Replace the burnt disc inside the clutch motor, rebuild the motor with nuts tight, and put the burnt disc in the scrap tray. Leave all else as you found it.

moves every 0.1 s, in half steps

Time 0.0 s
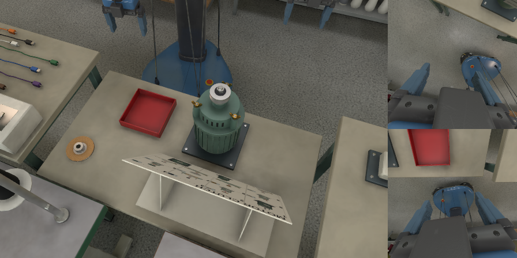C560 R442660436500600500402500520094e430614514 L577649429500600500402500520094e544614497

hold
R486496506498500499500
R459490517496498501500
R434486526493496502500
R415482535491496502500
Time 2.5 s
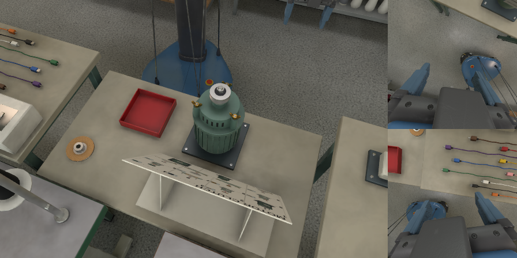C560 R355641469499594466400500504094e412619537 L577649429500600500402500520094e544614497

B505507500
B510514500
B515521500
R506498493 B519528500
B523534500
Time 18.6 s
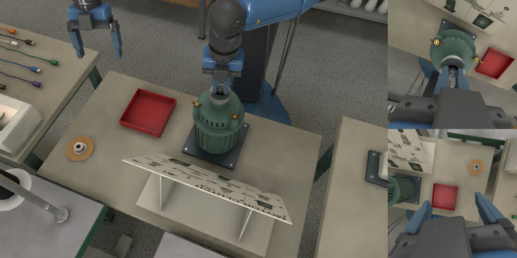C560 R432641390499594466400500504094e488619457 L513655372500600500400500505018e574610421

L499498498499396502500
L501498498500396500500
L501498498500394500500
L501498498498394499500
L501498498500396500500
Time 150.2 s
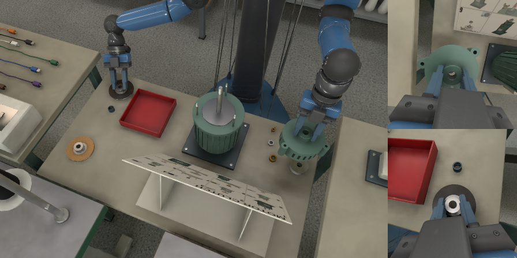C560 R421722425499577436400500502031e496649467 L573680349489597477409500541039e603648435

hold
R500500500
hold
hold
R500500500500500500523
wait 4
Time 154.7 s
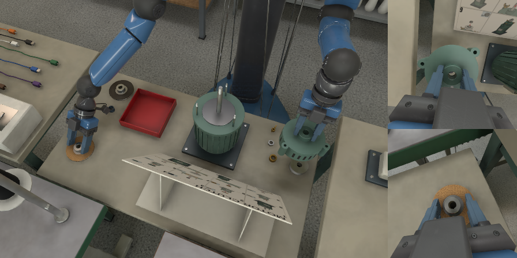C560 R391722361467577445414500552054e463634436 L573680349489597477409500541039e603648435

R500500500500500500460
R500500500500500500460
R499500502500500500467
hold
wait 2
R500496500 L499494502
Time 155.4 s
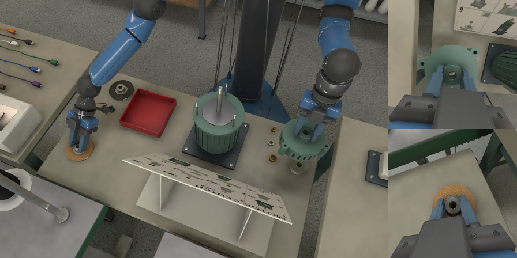C560 R391722361467577445414500552034e463634436 L573680349489597477409500541039e603648435

R500486500e500486500 L499482502e500486500
R500468500e499468498 L500468500e500470500
R500454500e502460501 L500456500e500458500
R501446502e508466507 L501446502e499458498
R501446502e508466507 L501446502e499460498
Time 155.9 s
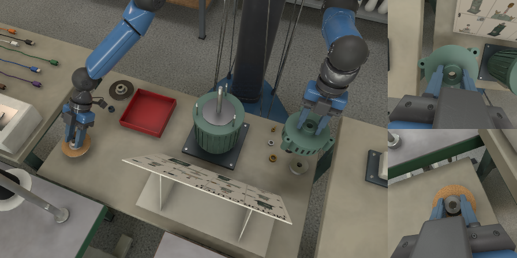C560 R391712361467577445414500552034e464627437 L573669349489597476409500541039e603640435

R500452500e503462503 L502452501e501460498
R500458500e500460500 L502458501e500460500
R500458500e502460501 L499458502e500460500
R500460500e500460500 L499462502e499460502
R499458502e500460500 L501460502e500460500
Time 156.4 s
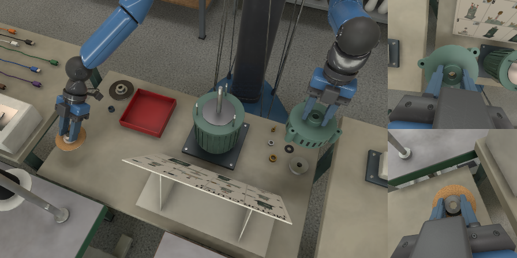C560 R391700361467577445414500552034e464616437 L573658349489597477409500541039e603629434

R499458502e500460500 L501458502e500460500
R501462502e497458497 L500462500e500460500
R502474501e492454491 L500474500e501462504
R500488500
hold
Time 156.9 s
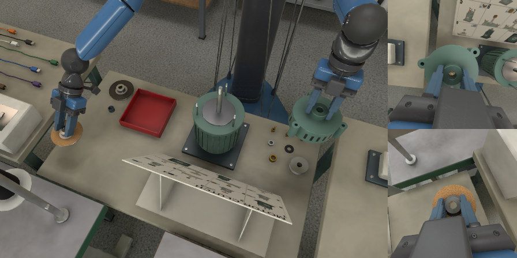C560 R391694361467577445414500552034e463605436 L573652349489597477409500541039e603619435

L501496502
hold
hold
R523480500500492500500
R548460501500484500500 L500496500
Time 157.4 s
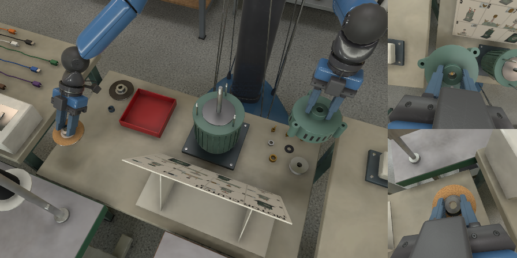C560 R394691361469577444412500548034e465608438 L573651349489597477409500541039e603620435

R568444503500478500500
R582432503500472500500
R589428503498470501500
R589428501498470501500
R589430501498470499500
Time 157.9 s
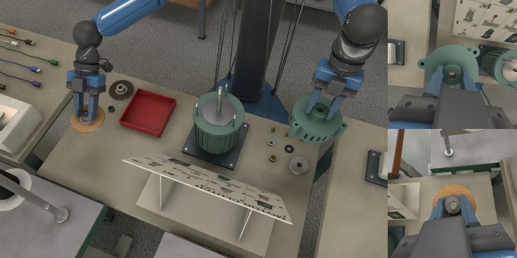C560 R417673362484577438403499524034e483617452 L573651349489597477409500541039e603620435

R587432501499468498500
R589434501500468500500
R595436503500468500500
R599442504498468499500
R603448505498468499500
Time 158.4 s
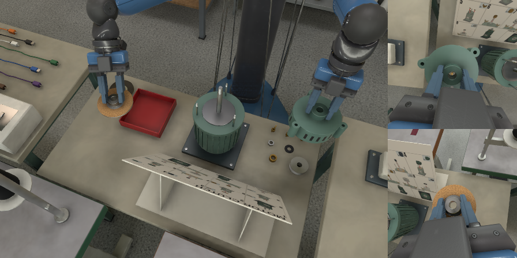C560 R443656364503577436400499495034e494620460 L573651349489597477409500541039e603620435

R605454506498468499500
R607460506501466498500
R609468505501466498500
R611474506498468499500
R613482506498468499500
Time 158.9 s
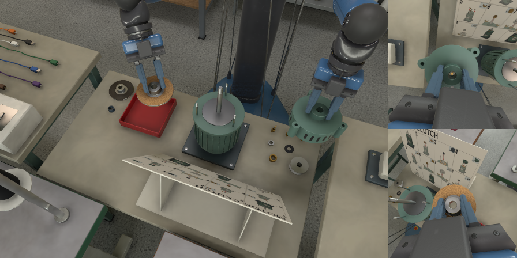C560 R470648366520577439405499468034e501620467 L573651349489597477409500541039e603620435

R615488507499468498500
R614492509501468498500
R614496509500468500500
R612498508498468499500
R606500508499472498500
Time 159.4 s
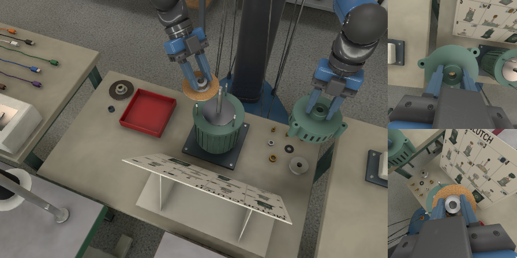C560 R504647370538577449420499440034e503620474 L573651349489597477409500541039e603620435

R584500506499478498500
R557498504501484498500
R530498503501490498500
hold
hold
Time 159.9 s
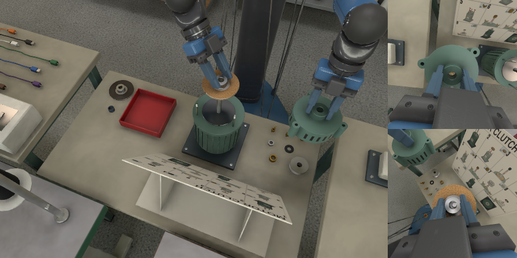C560 R514647370544577453427500432034e502620475 L573651349489597477409500541039e603620435

hold
hold
R502502501
R502506499
R501508498
R500508500
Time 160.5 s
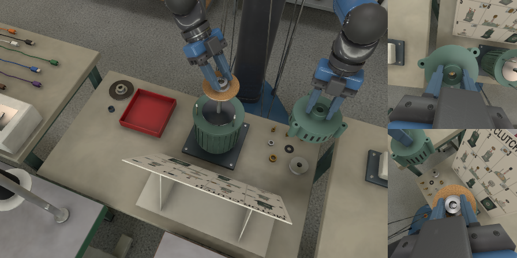C560 R514648370544577453427500432034e502620475 L573651349489597477409500541039e603620435

R499508502
R499508502
R499508502
R499508502
R499508502
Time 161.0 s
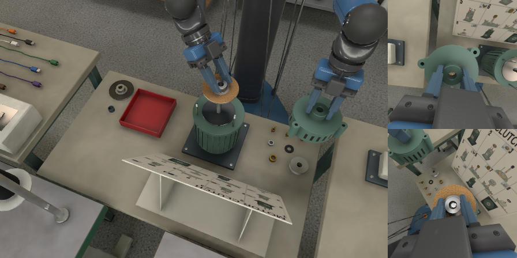C560 R514650370544577453427500432034e502620475 L573651349489597477409500541039e603620435

R500508500
R500508500
R499508502
R501508502
R501508502
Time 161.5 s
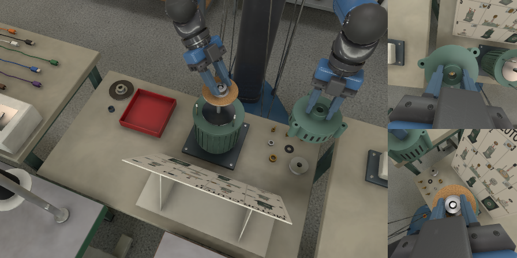C560 R514654370544577453427500432034e502620476 L573651349489597477409500541039e603620435

R499508502
R499506502
R500502500
R500500500
hold
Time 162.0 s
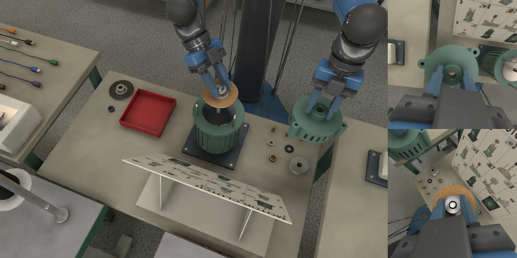C560 R514655370544577453427500432034e502620476 L573651349489597477409500541039e603620435

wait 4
R501496502
hold
R499498502
hold
hold
R499522502
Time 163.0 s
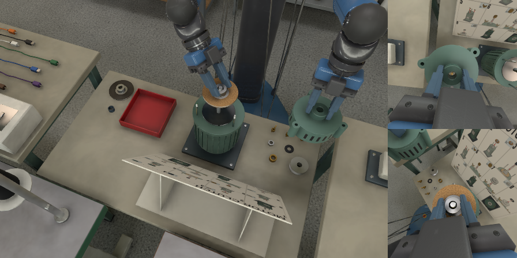C560 R514655370544577453427500432034e502620476 L573651349489597477409500541039e603620435

R499548502
R499560502
R499562502
R499560502
R499552502
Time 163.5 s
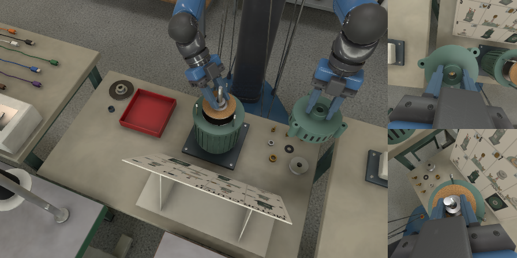C560 R514670370544577453427500432034e502620476 L573651349489597477409500541039e603620435

R499536502
R499522502
R501510502
hold
hold
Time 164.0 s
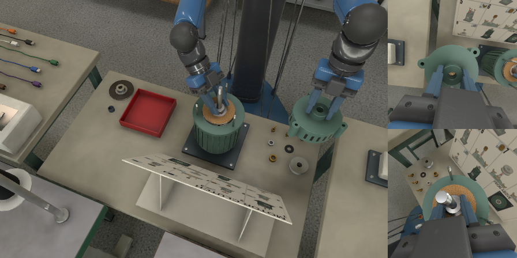C560 R514677370543577453427500432034e502620476 L573651349489597477409500541039e603620435

R499500502500500500521
hold
hold
hold
hold
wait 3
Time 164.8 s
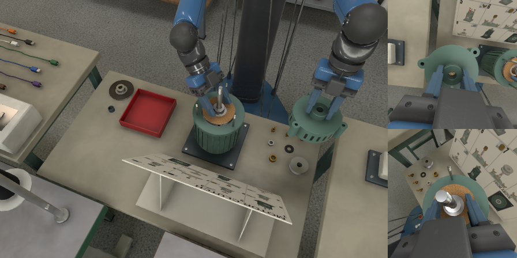C560 R514677370543577453427500432054e502620476 L573651349489597477409500541039e603620435

R500482500
R500464500
R502454501
R502450501
R500452500
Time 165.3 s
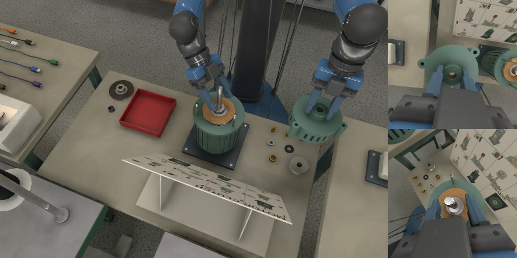C560 R514668370543577453426500432055e502620477 L573651349489597477409500541039e603620435

R497460503
R482476520
R461490541500502500488
R436500554500508500500
R418506557500518500500
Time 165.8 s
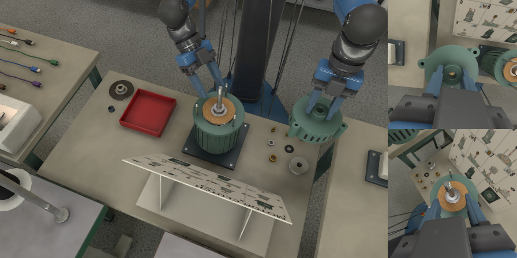C560 R506663378542577452425500434055e506619482 L573651349489597477409500541039e603620435

R407520548506532500500
R396534534513544500500
R394540527515548498500
R395542525518548497500
R394542527520546497500
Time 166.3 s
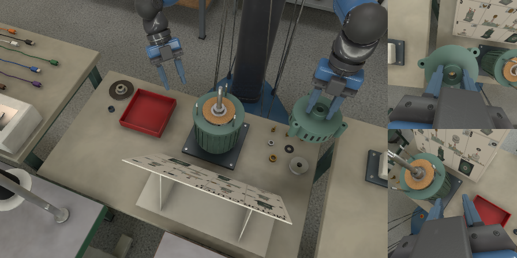C560 R478671387524581447406507467043e512619482 L573651349489597477409500541039e603620435

R393542529518546497500
R393542529516550496500
R392542529511556499500
R392542529503556505500
R392542527497552512500
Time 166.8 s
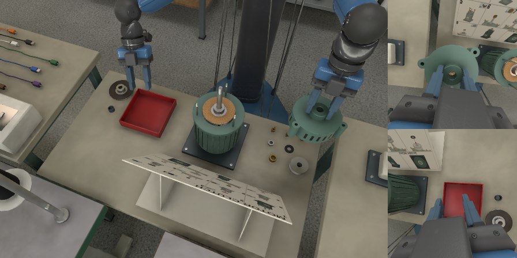C560 R449682394501586450402511516043e509620474 L573651349489597477409500541039e603620435

R390542526494552515500
R390542526491552516500
R396550528491554518500
R407560527491552518500
R427574520492536514500
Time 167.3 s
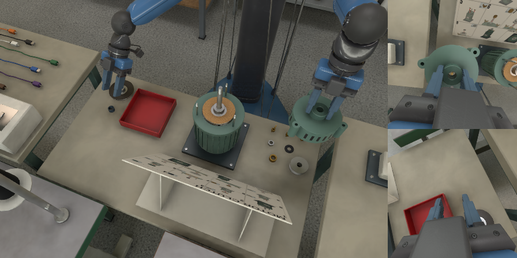C560 R420696401465580451420502559043e504620470 L573651349489597477409500541039e603620435

R450584513495518509500
R473574507498506506500
R489554503
R497528503
R499508502
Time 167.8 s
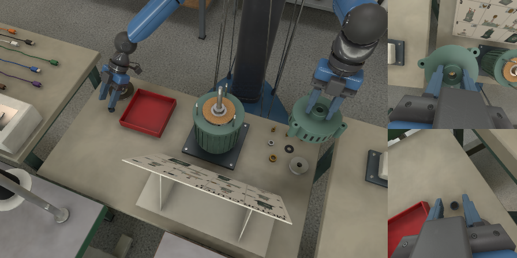C560 R413713403458577452424500565043e493620463 L573651349489597477409500541039e603620435

hold
hold
R500516500
R501534498
R501540498
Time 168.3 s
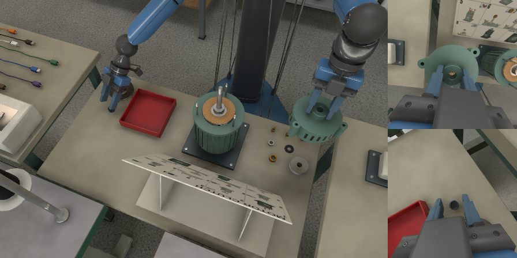C560 R413717402458577452424500565043e490620461 L573651349489597477409500541039e603620435

R500536500
R500528500
R499518502
R501508502
hold
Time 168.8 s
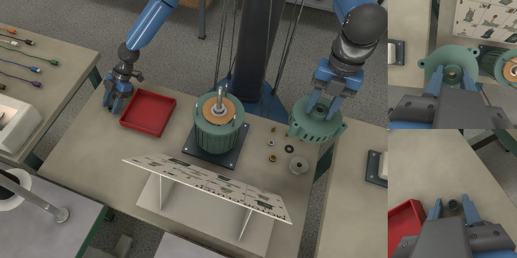C560 R413723402458577452424500565043e483618457 L573651349489597477409500541039e603620435

hold
R500500500500500500460
R500500500500500500460
R499500502500500500460
hold
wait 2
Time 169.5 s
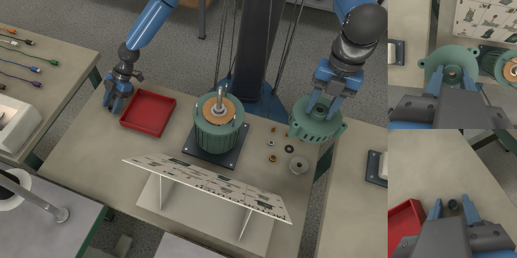C560 R413724403458577452424500565043e483618457 L573651349489597477409500541039e603620435

hold
R500500500500500500465
hold
hold
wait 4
R501488498
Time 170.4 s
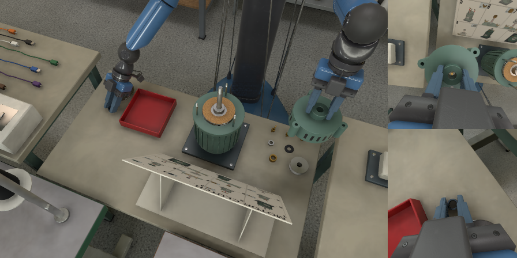C560 R413724403458577452424499565023e483618457 L573651349489597477409500541039e603620435

R501474498498498499500
R502448499498490499500
R507422498500480500500
R514408496500472500500
R524404490500468500500
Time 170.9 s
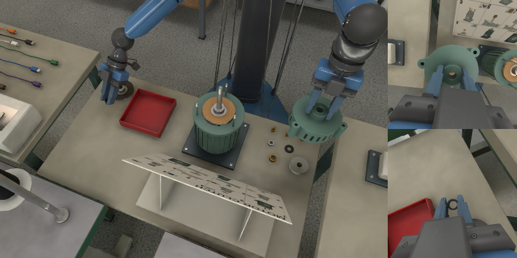C560 R414710402463577448418500557023e496620465 L573651349489597477409500541039e603620435

R536408484499468502500
R545414480498468501500
R559420476498468499500
R569424472501468498500
R574426474504468493500
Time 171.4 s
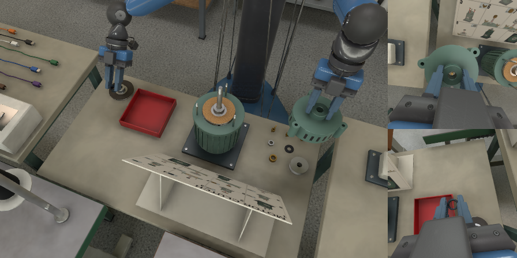C560 R427686398480577440405499531023e507620471 L573651349489597477409500541039e603620435

R576428475508466488500
R579432473510466488500
R579434473507468490500
R581438472504468493500
R586442469499466496500
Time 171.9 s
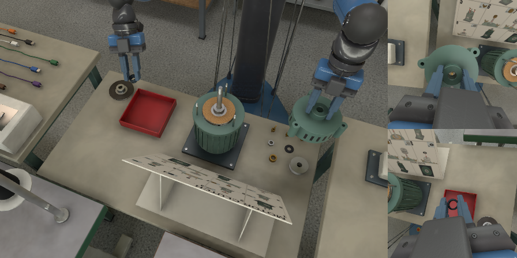C560 R450666391505583444400506499023e509620474 L573651349489597477409500541039e603620435

R589446468493466502500
R589450468486466506500
R589456466484466506500
R591462466486468504500
R596468466491468502500
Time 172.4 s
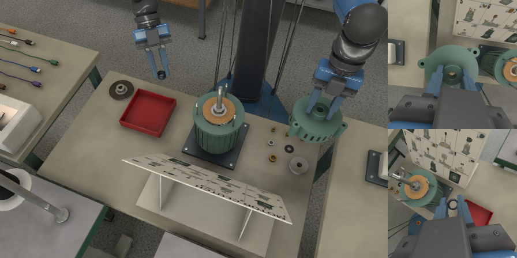C560 R475653382519578440405500469023e511619481 L573651349489597477409500541039e603620435

R598476466496466499500
R600482465499466498500
R602486465499468498500
R601490467499468498500
R594494469499470498500
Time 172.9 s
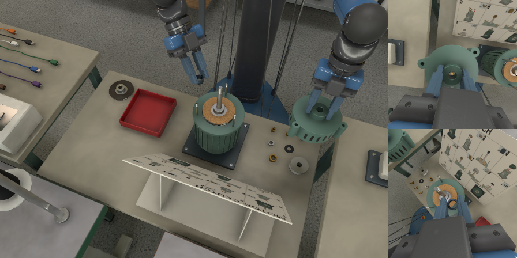C560 R499649375535577447417500445023e504620479 L573651349489597477409500541039e603620435

R574494476499476498500
R553496484498484499500
R528498491498492499500
hold
R502498501501498498500
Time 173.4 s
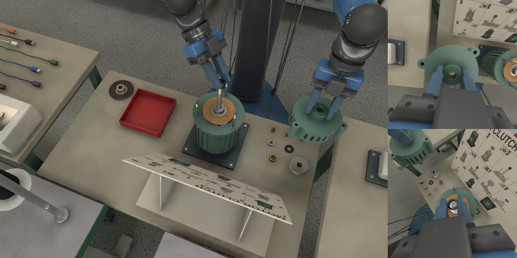C560 R514648370543577452426499433023e502620475 L573651349489597477409500541039e603620435

hold
hold
R500500500
R500504500
R500508500
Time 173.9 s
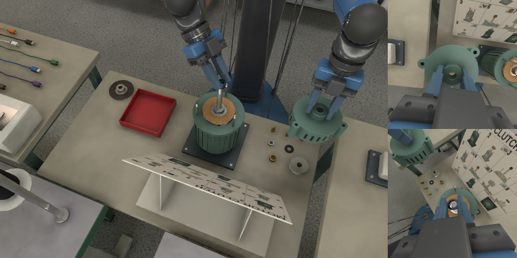C560 R514648370544577453427500432023e502620475 L573651349489597477409500541039e603620435

R501510502
R501508502
R499508502
R499510502
R500510500
